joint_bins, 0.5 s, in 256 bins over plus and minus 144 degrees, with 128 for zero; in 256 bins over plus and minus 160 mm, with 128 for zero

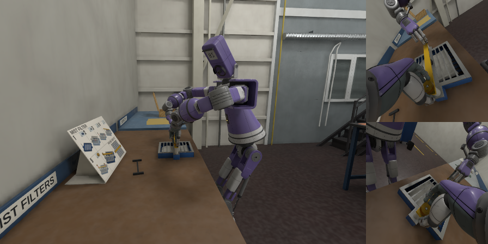R joints 108 50 -110 98 126 -56 -79, 416 -136 106, -1 1 -100, -33 94 1, 43, tips 15 18 124, 24 75 125, 6 75 125, -10 40 66. L joints 110 58 -113 112 103 -37 -35, 417 136 105, 0 1 -100, -23 97 1, 42, tips 15 -18 125, 23 -76 126, 6 -75 125, -10 -40 66. Torso joints 486. Base. Camera 481 1252 465, -9 -98 -19, -100 10 0

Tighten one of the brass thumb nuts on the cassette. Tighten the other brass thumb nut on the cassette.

127 118 129 118 129 109 104 114 128 128 128 128 128 128 128 128 128 128 128 128 126 130 129 140 83 123 193 114 128 128 128 128 128 128 128 128 128 128 128 128 127 128 128 128
